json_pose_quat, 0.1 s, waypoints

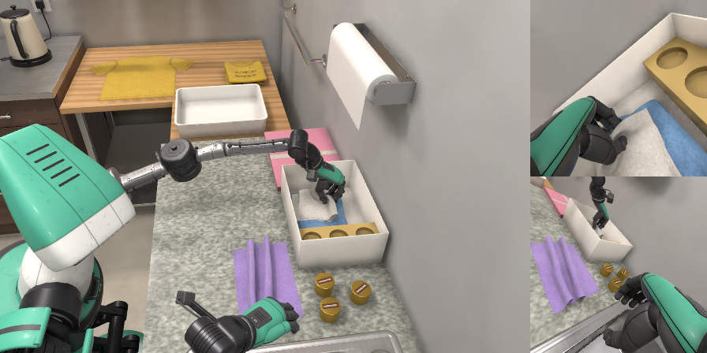R 565 -231 125, 15 17 -97, 79 57 22, 49, tips 15 14 124, 21 79 125, 4 79 125, -13 80 121, -28 82 109. L 802 190 58, -5 0 -100, -100 0 5, 1, tips 15 -40 122, 21 -55 124, 4 -57 124, -12 -53 122, -28 -55 109. Base. Camera 498 -669 890, 11 76 -64, 99 -13 0
{"right": {"position": [0.565, -0.231, 0.125], "rotation": [0.027, 0.450, 0.886, 0.109], "gripper": 0.049, "thumb": [0.015, 0.014, 0.124], "index": [0.021, 0.079, 0.125], "middle": [0.004, 0.079, 0.125], "ring": [-0.013, 0.080, 0.121], "little": [-0.028, 0.082, 0.109]}, "left": {"position": [0.802, 0.190, 0.058], "rotation": [0.016, 0.705, -0.709, -0.017], "gripper": 0.001, "thumb": [0.015, -0.040, 0.122], "index": [0.021, -0.055, 0.124], "middle": [0.004, -0.057, 0.124], "ring": [-0.012, -0.053, 0.122], "little": [-0.028, -0.055, 0.109]}, "base": [0.000, 0.000, 0.000]}

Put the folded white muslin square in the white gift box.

{"right": {"rotation": [0.030, 0.453, 0.884, 0.110], "gripper": 0.050, "thumb": [0.015, 0.015, 0.124], "index": [0.021, 0.078, 0.125], "middle": [0.004, 0.078, 0.125], "ring": [-0.013, 0.080, 0.122], "little": [-0.028, 0.081, 0.109]}, "left": {"position": [0.813, 0.190, 0.050], "rotation": [0.001, 0.704, -0.710, -0.002], "gripper": 0.000, "thumb": [0.016, -0.042, 0.121], "middle": [0.004, -0.058, 0.124], "ring": [-0.012, -0.054, 0.122], "little": [-0.028, -0.056, 0.109]}}
